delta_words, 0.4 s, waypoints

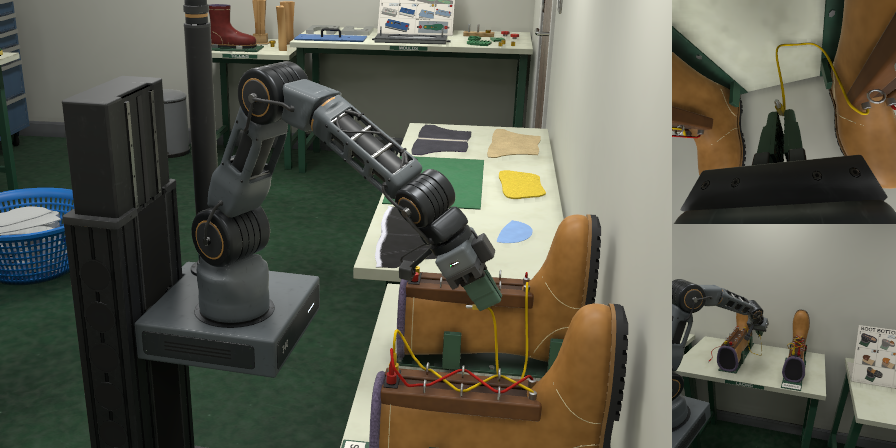R 239 612 1254, 54 83 -16, 27 1 96, 6. Base. Camera 799, 0 36 93, 100 0 0

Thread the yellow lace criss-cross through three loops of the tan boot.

R right 54 up 26 away 56 cw 2 tipright 2 close 6 B500500500
